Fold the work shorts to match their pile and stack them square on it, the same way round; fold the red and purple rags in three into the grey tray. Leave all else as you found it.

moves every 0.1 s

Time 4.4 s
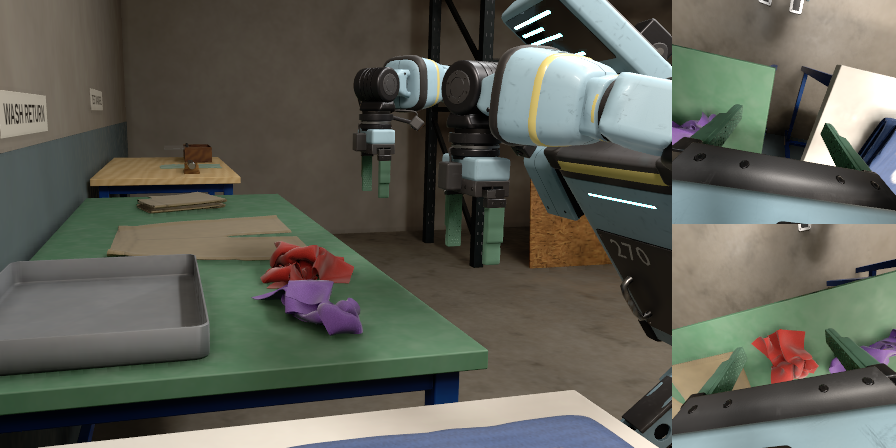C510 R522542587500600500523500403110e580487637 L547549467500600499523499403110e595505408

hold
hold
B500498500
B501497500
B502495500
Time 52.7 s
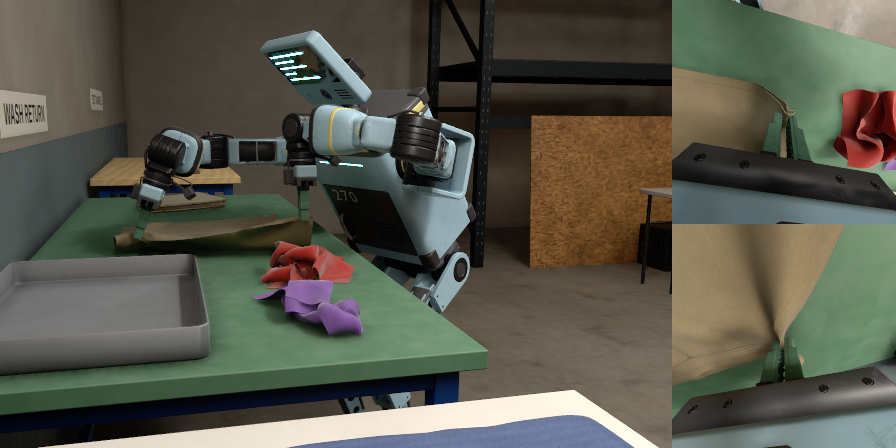C510 R383575635468594486518492402004e412529719 L482565639504600492523491403008e542514597

R499491504496498499500 L495478513498500498500
R499491504496498499500 L496479515498500498500
R499492504496499500500 L496480516497500498500
R499493504496499500500 L496480516497500498500
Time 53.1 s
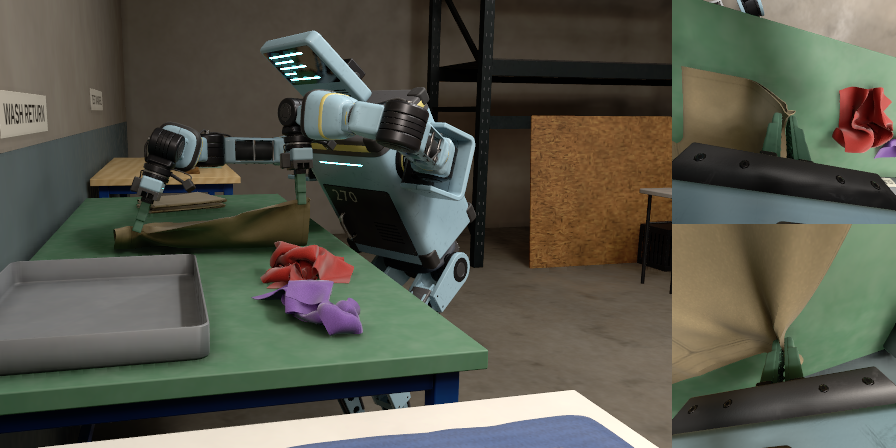C510 R382571637469593480520486403004e409529724 L480556645506599488522487403008e535508601

R499493504496499499500 L496481516498500497495
R498493504496499499500e494496510 L496484515498500497500
R499494503497499499500 L496486513497500498500
R499495503497499499500 L497488511497499498500
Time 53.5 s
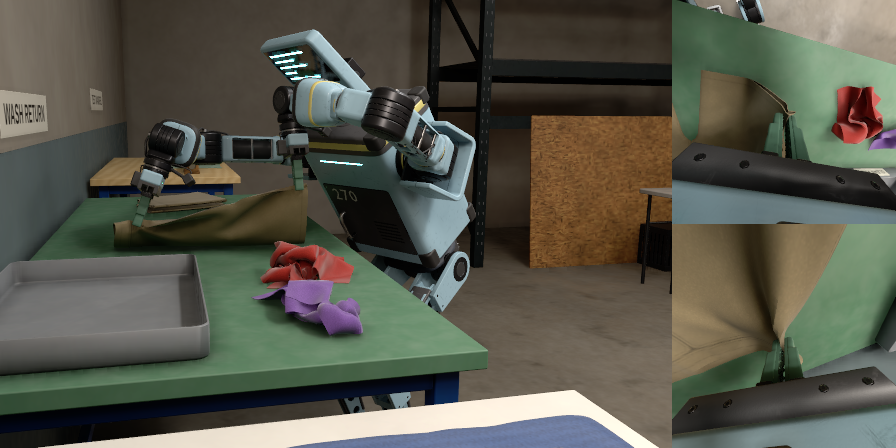C510 R382568639470592474521480404004e406527729 L478548651510598484522482404006e528501606

R500498503496499499500 L498491509498499498500
L498495505499500499500
hold
hold
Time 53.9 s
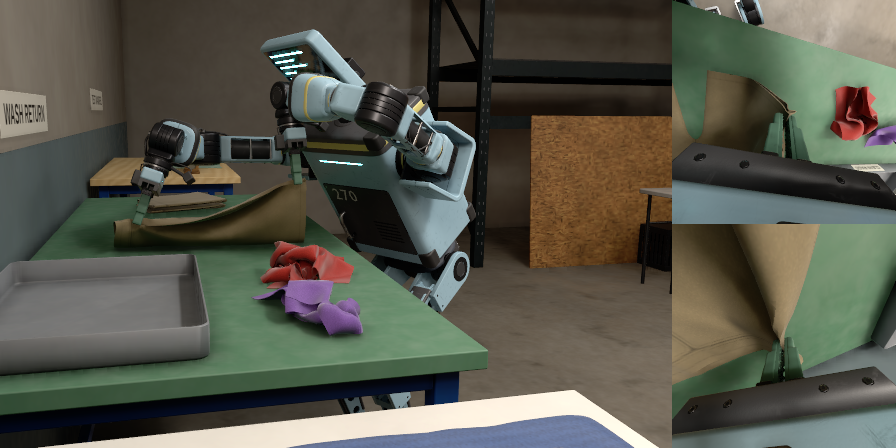C510 R382567640471591471522476405004e405528731 L478546654512598482522480405006e525499609

hold
hold
hold
hold
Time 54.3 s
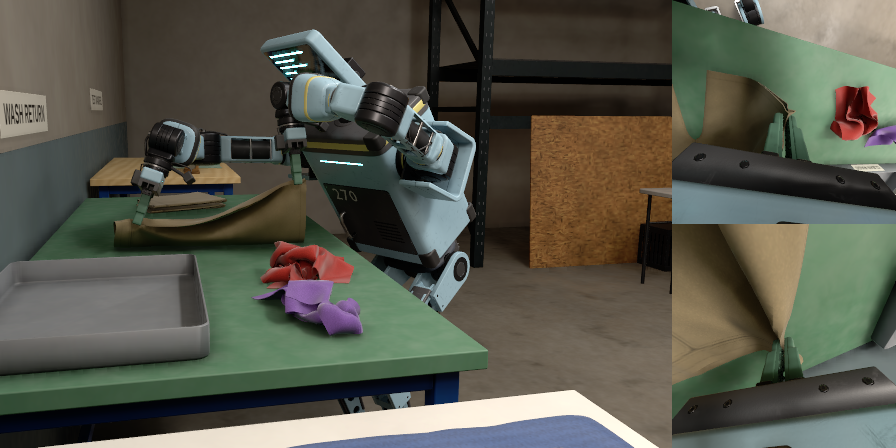C510 R382567639471591471522477405004e405528731 L478546654512598482522480405006e525499609

hold
hold
hold
hold
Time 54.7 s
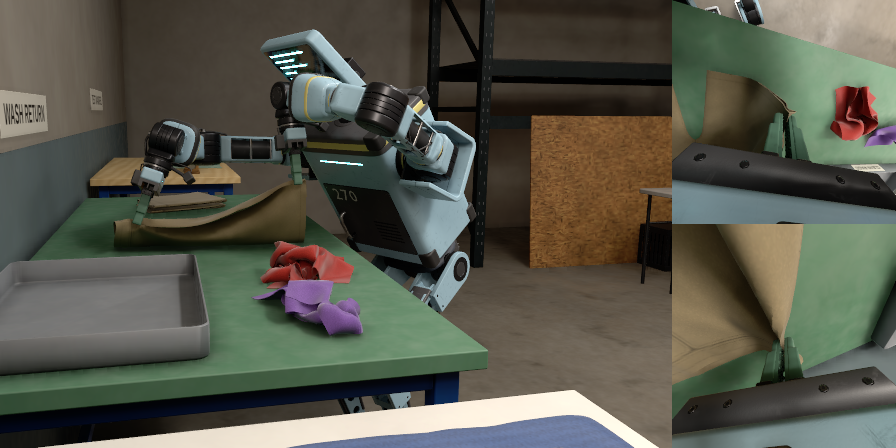C510 R382567639471591471522477405004e405528731 L478546654512598482522480405006e525499609

hold
hold
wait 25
B499499500
B497496500
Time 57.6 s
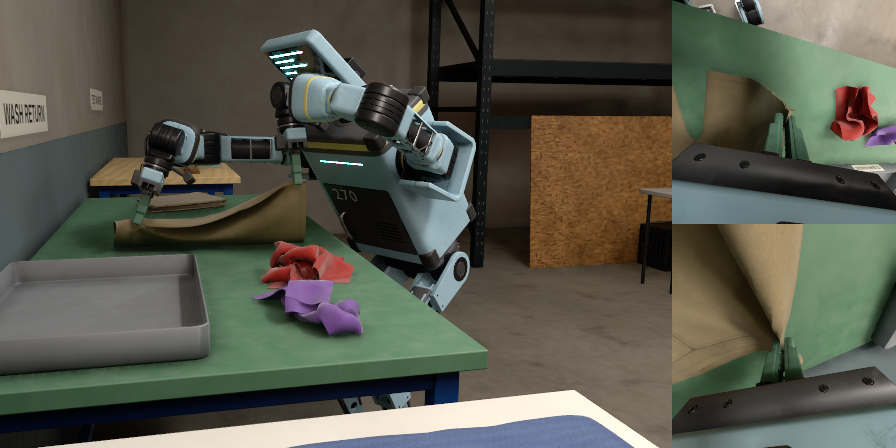C510 R382568640471591471522477405004e405528731 L478546654511598482522480405006e525499609

R500499500 B495491500
B493486500
B490481500
L500500501 B487477500
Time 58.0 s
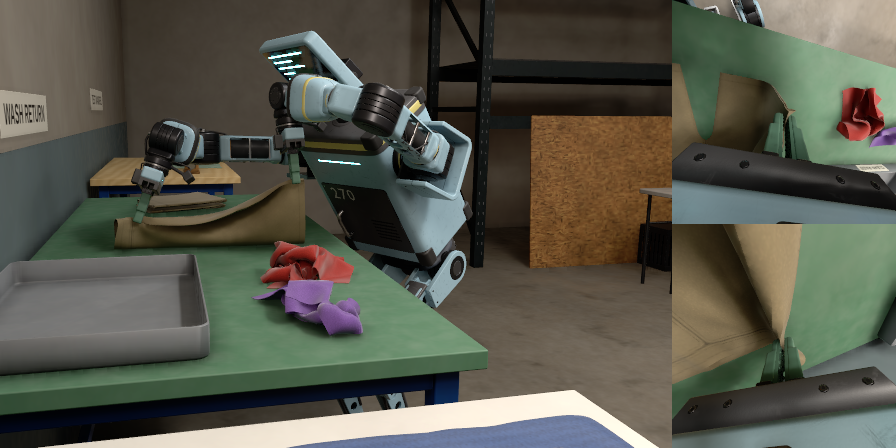C510 R380567647471591471522477405004e403528737 L476546661511598482522480405006e524499615

B485474500
B484471500
B482468500
B481465500
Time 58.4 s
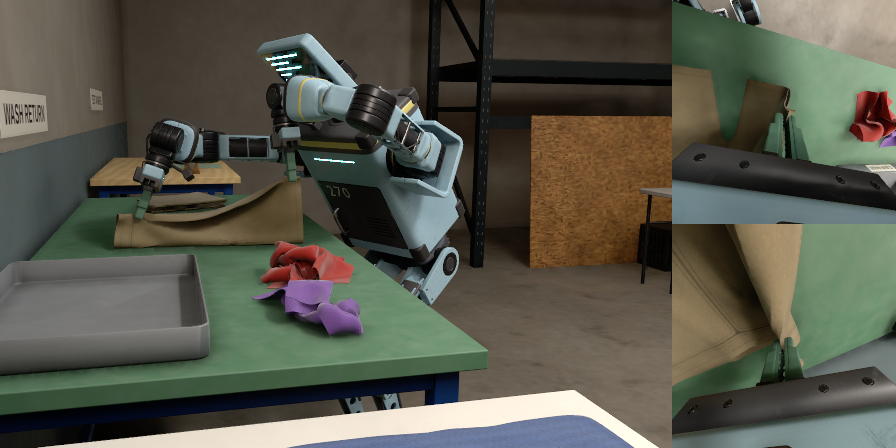C510 R377567661471591471522477405004e400528751 L472546675511598482522480405006e521499629

B480463500
B480463500
B479463500
B479462500
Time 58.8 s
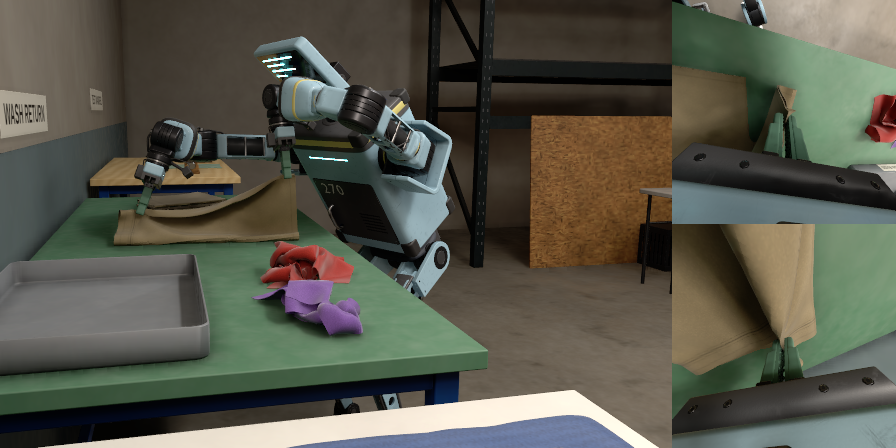C510 R372567679471591471522477405004e396528769 L468546693511598482522480405006e516499646

B479462501
B480463501
B481466500
B482468500
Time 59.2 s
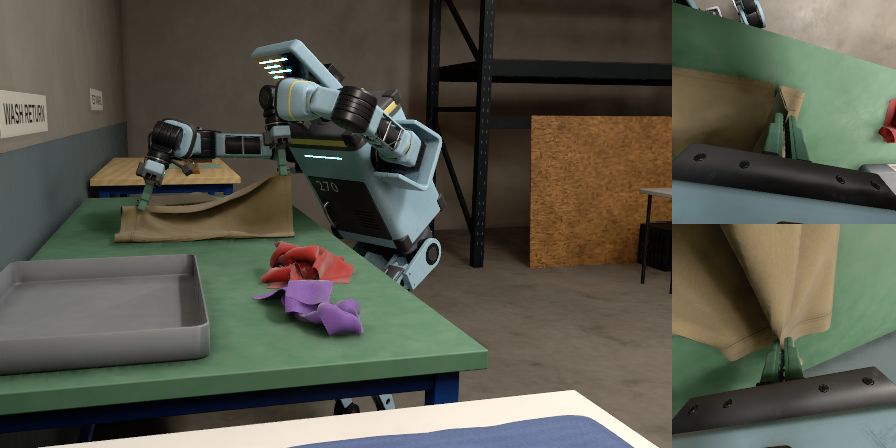C510 R368567694471591471522476405004e391528786 L464546709512598482522480405006e512499664

B483471500
B485474500
B488477500
B490481500
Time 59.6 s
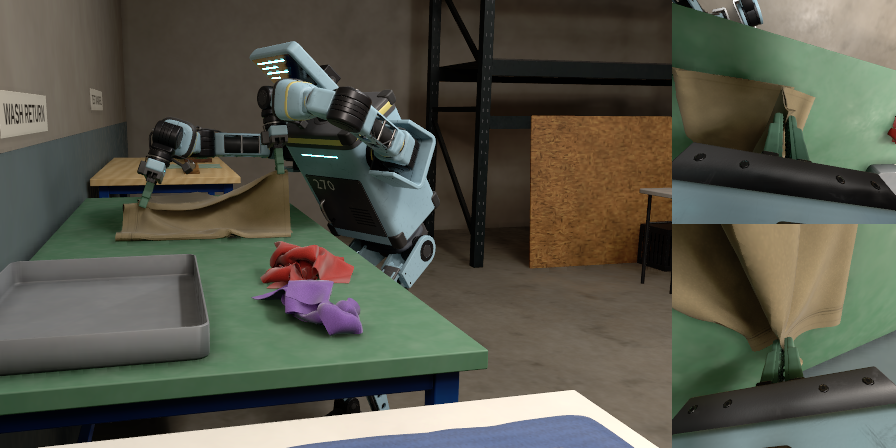C510 R365567708471591471522476405004e388528799 L461546723511598482522480405006e509499677

B492486500
B494490500
B497495500
hold
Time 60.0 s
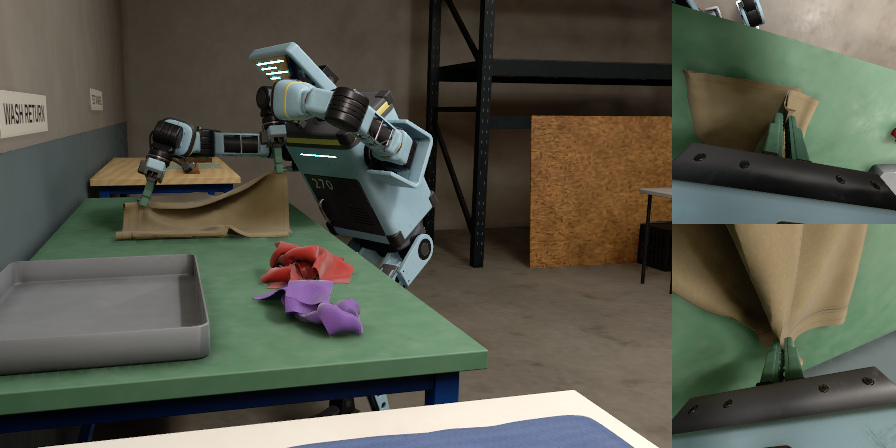C510 R364567712471591471522476405004e387528804 L460546727512598482522480405006e508499682

hold
hold
hold
hold
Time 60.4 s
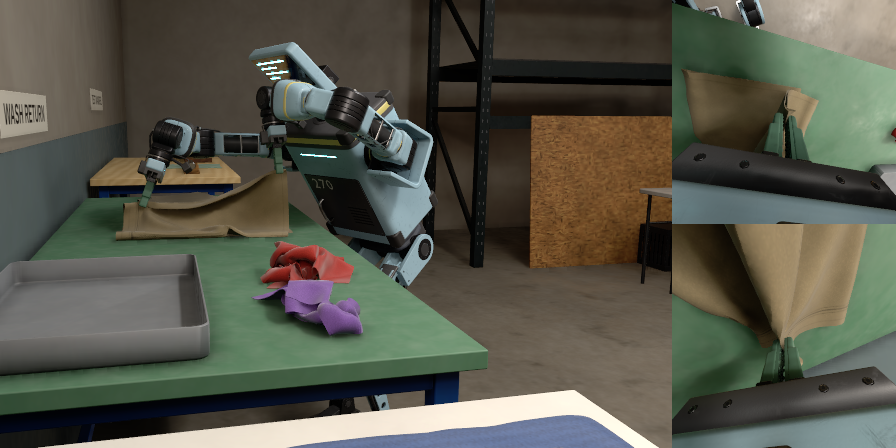C510 R364567712471591471522477405004e387528804 L460546727511598482522480405006e508499682

R500500500
hold
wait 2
Le497506499
Le494515497
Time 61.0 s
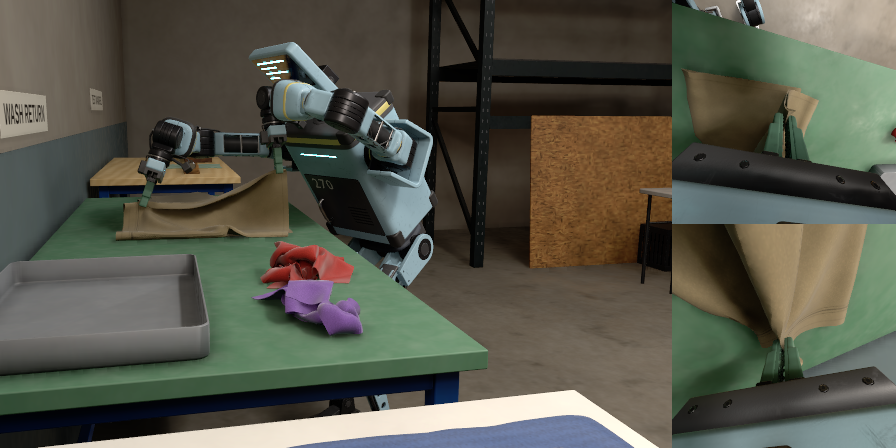C510 R364567712471591471522477405004e387528804 L460546727511598482522480405006e507500682

Le493518497
R500500500499500500500 L499500503
R500499501497500499500 L498500509498500499500e492495507
R499500501496500499500 L497500516497500498500e489485513
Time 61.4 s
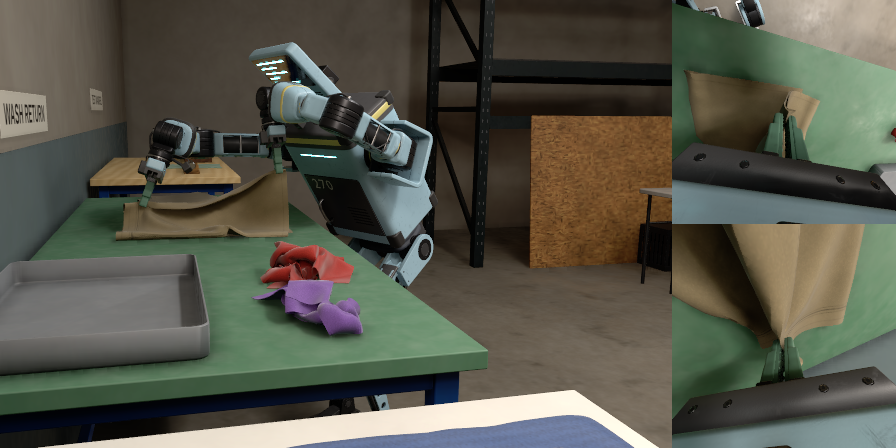C510 R364567712472591469521474406004e386528805 L460546729512597481522478405006e504504682

R499500502495500499500 L495500521e486486516
R499500501495500499500 L494501522498500499500
R499501501495500499500 L495501523498499498500
R499501501495500499500 L495501524498500498500
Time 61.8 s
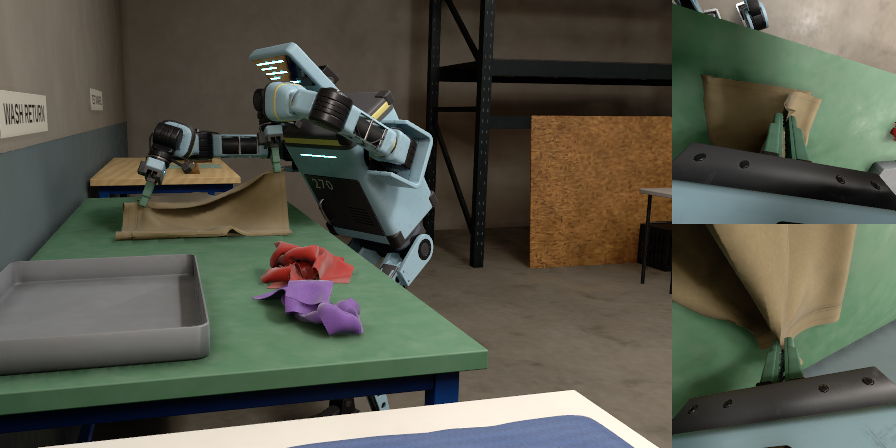C510 R364568713473589462521467408004e385530809 L457546739515596478522475406006e497500689

R500501502495499499500 L494501523498500498500
R499501502495499499500 L495503521498500498500
R499501502494500498500 L495505520498499498500
R499503502494500498500 L495510520498499498500
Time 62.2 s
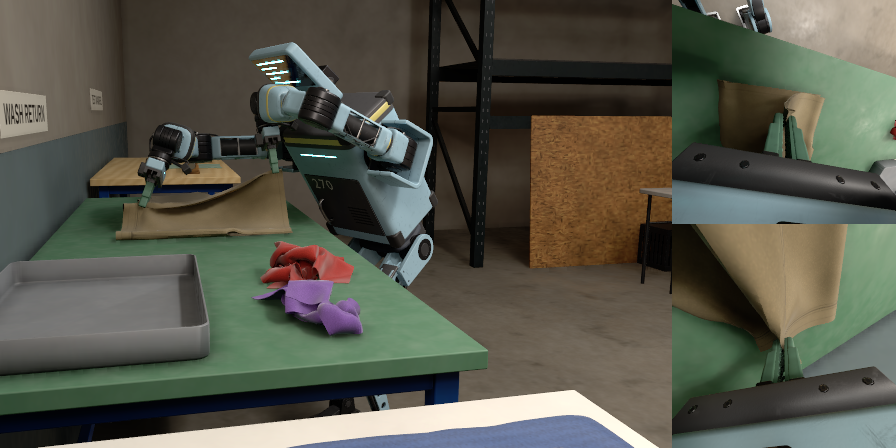C510 R364568713475586456521460411004e383532814 L455548747518595475522471407006e490499697

R499505503494500499500 L495514520499499497500
R499506503494500499500 L495518518499500497500
R499507502494500498500 L495521517498500497500
R499507502494500498500 L496522516498499498500
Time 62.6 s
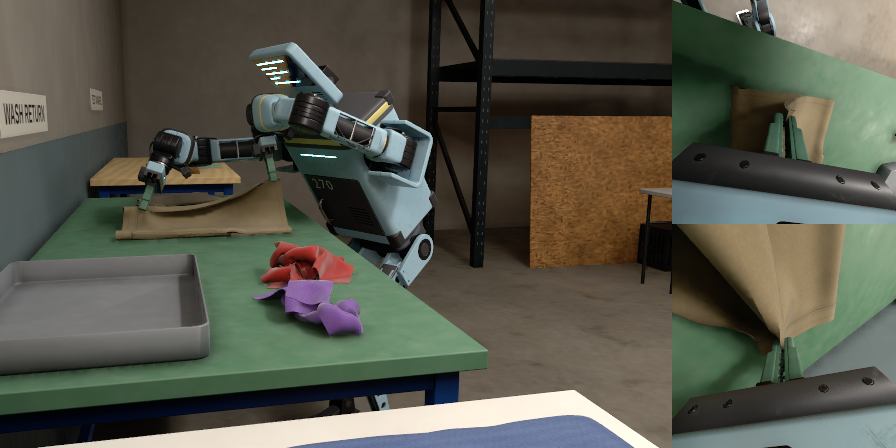C510 R363570714477583449520452414004e382536819 L453555755522594473521468408006e482502705

R499506502494500499500 L497522514498499498500e488507514
R499506502495500499500 L497522511499499498500
R500506502495500499500 L498522509
R499508502496500499500 L498523508
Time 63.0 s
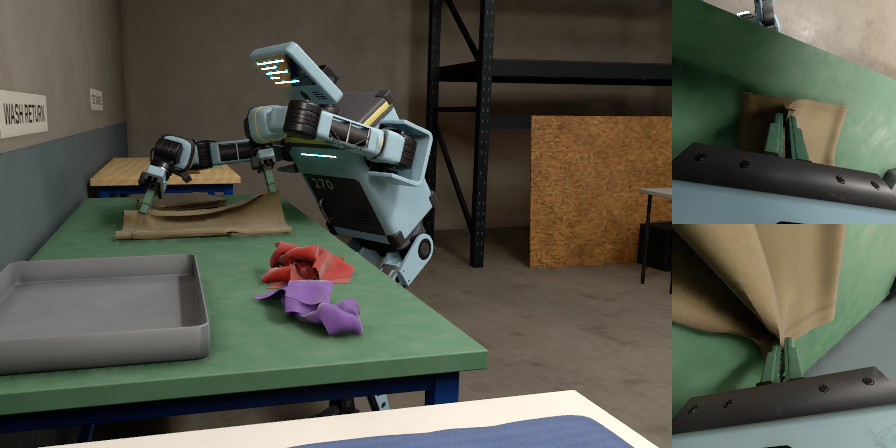C510 R363574716478578442519445419004e381539823 L452566760525593471522466409006e478506710

R499507501497500499500 L498523507499500500500e491521505
R500507501497500499500 L498523507e490527505
R499507501496500499500 L498522506e492524503
R499506501496500499500 L498520504e494521504
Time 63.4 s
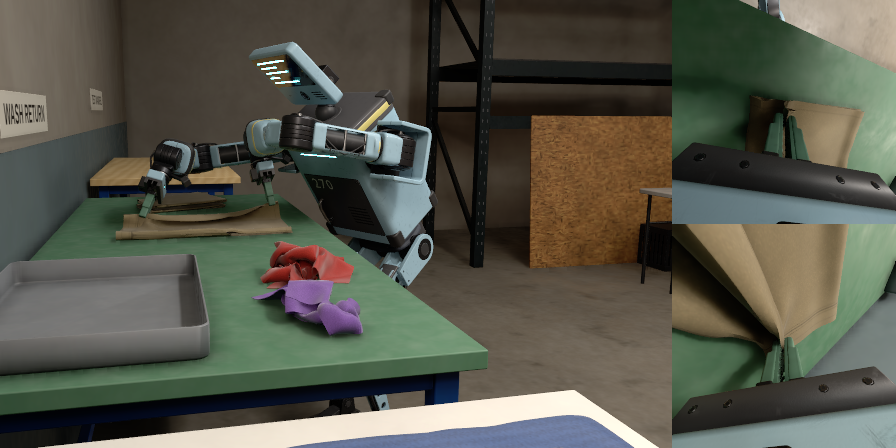C510 R363576716479576438518441421004e381542826 L451575763525592470522465409006e474516712

R500506501497500499500 L499516503e496521501
R500502500497500500500 L499510502499500500500e497515502
L500505501
hold
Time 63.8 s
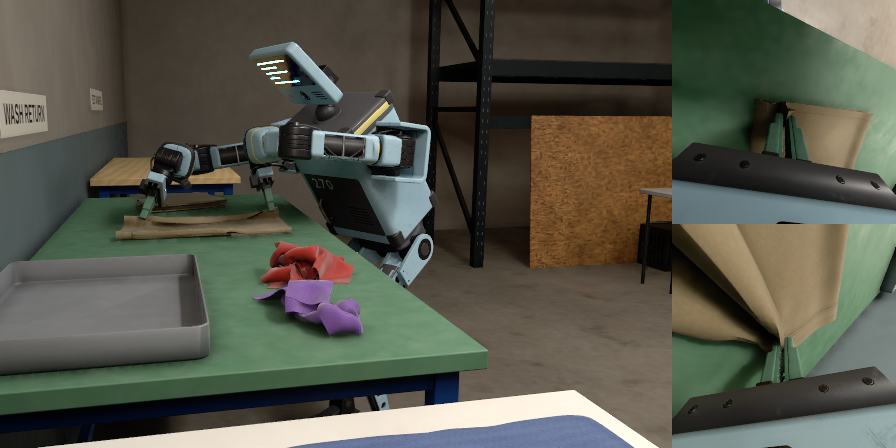C510 R363578716480574436518438424004e381544828 L451580764525592469521464409006e473522713

hold
hold
R500500500500500500510 L500500500500500500510
R500500500500500500508 L500500500500500500506
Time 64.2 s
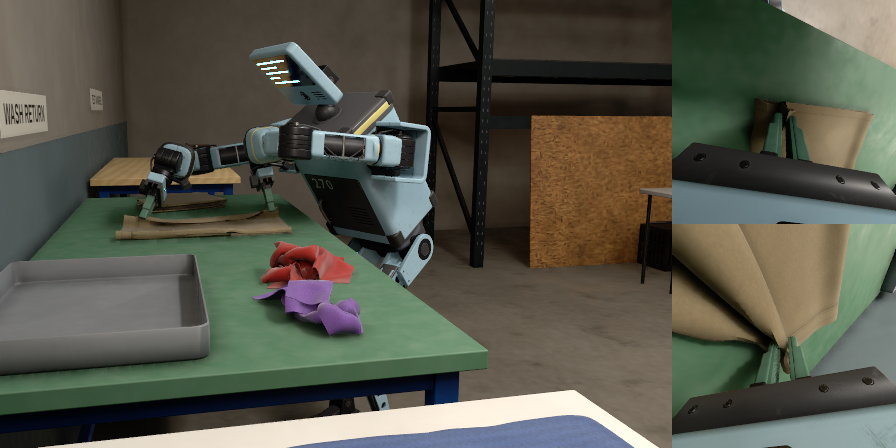C510 R363578716480574436518438423014e381544828 L451580764525592469521464409014e473522712

R500499500
R500499500500500500497
R500500500500500500494
hold
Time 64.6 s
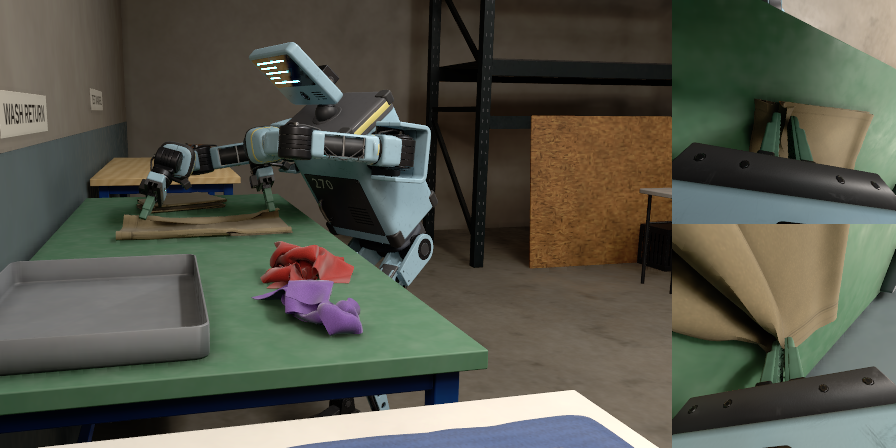C510 R363578716480574436518438423004e380544828 L451580764525592469521464409012e473522712

R500500500500500500507
hold
hold
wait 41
R500500500500500500511 L500500500500500500511
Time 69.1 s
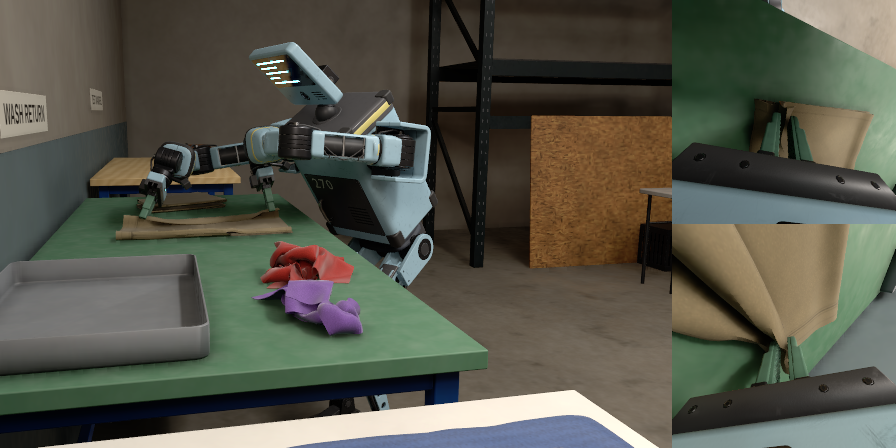C510 R363577716480574436518438423011e380544828 L451580764525592469521464409012e473522712

L500499500
R500499501500500500518 L500499501500500500522
R499499502
R499498503500500500505 L499499502501500500506
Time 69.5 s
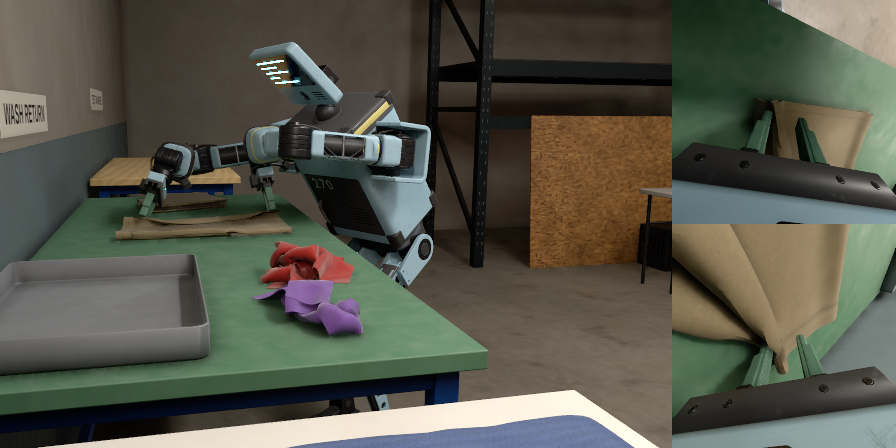C510 R362577717480574436518438423034e380544828 L451579764525592469521464409034e473522713

R499499503502500500500 L499499503502500500500e501496499
R499499504504500500500 L499499504504500501500e501492500
R498499507506500501500 L498499508506500501500e502492498
R497499511508500501500 L497499512508500502500e501496499
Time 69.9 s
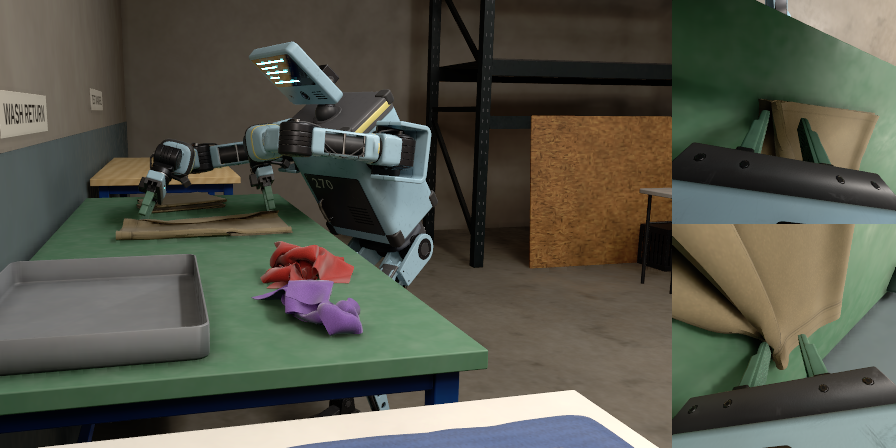C510 R362577719479577440519442420040e380542828 L450579766524594475522469407040e473520712

R497500515509499500500 L496499514508500502500
R496499517509499501500 L495498515508500502500
R496500516509500501500 L496499512509500502500
R497498514509500501503 L497498508509500502500
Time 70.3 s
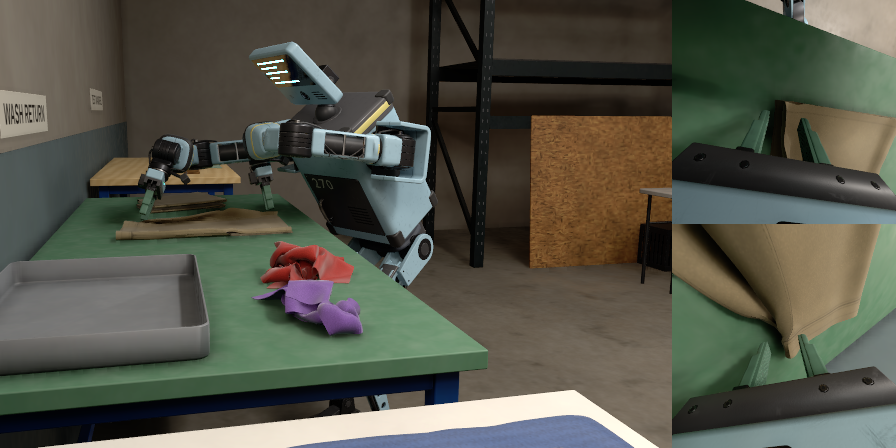C510 R360577725479584450520454414040e380539829 L448578772521597486522482404040e473521712

R498496513509499499500 L497495503506500502500
R500492512509498498504 L497491501503501502504
R502486513509499497500e499483495 L496486499502501503500
R504481513509499497500 L496481497502500503500
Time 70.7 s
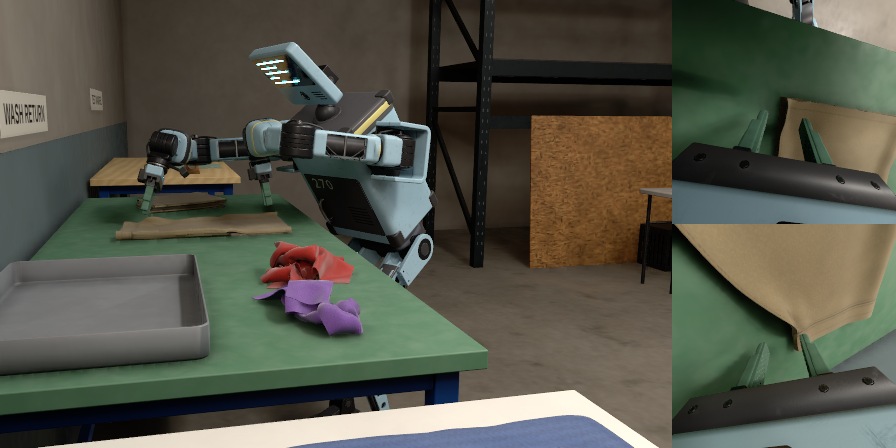C510 R360573731482590461520465409044e379534828 L447575773518598493522489403044e474520709

R505476513509499498500 L495478495502500502500
R507475512509499498504 L494476496502500502504
R507475511509499497500 L493476496501500502500
R507476510509498497500 L494477496501500502500e505486497
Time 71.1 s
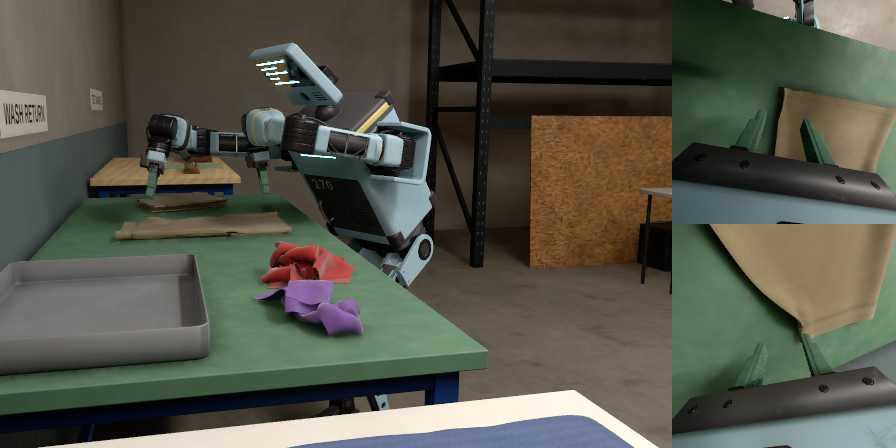C510 R363563736486595473521476405048e380527826 L444565771514599495522492403048e476516708

R506480508509498497500 L495481496502500503500
R504484506508499498500 L496485497
R503491503505500499500 L498491499501500501500
R501497501502500499503 L499497500
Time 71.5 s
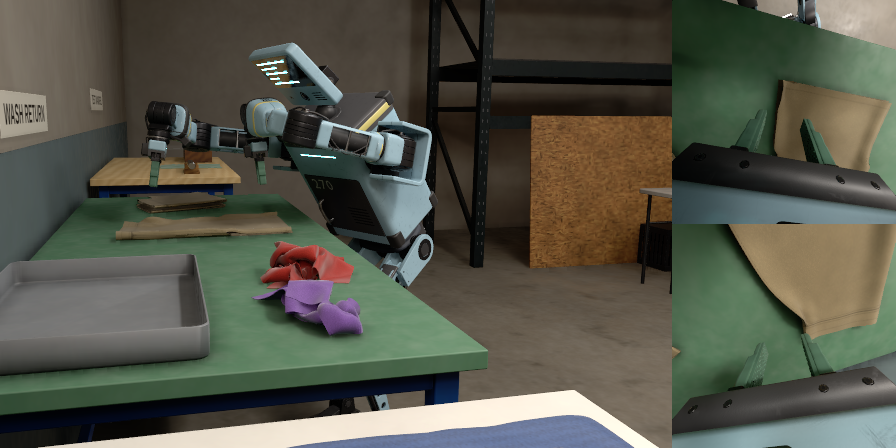C510 R365556739489598483522486404048e381523822 L443558770511599497523495403048e478512707

hold
hold
hold
hold
hold
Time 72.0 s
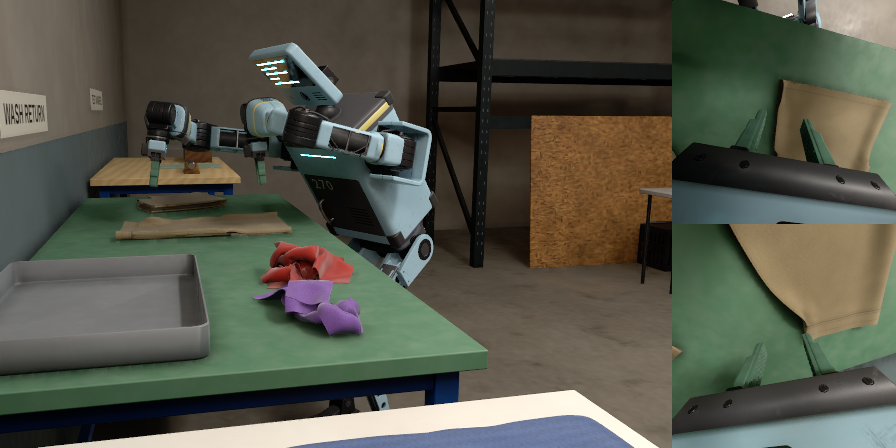C510 R365556739490598484522486403051e381523822 L442558770511599498523495403048e478512707

R500500501502494500500 L501500490500494501503
R501500502504488499503 L502499480500488502505
R502500502505485499500 L502498472500486503500
R503500503505485499503 L501498469500485503500
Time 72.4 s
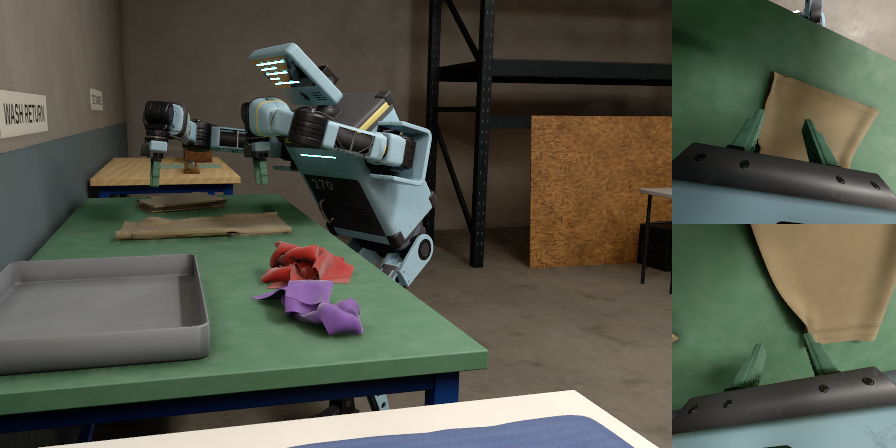C510 R366556740493599488539491408055e381522820 L443558761508600499539496408053e482512700

R504500504504485499500 L500499467499485503500
R505500504504485499500 L500499465499486503504
R506500504505485499500 L499499463500486503500
R507500504505485499503e502494497 L499499462500485503500e523499479
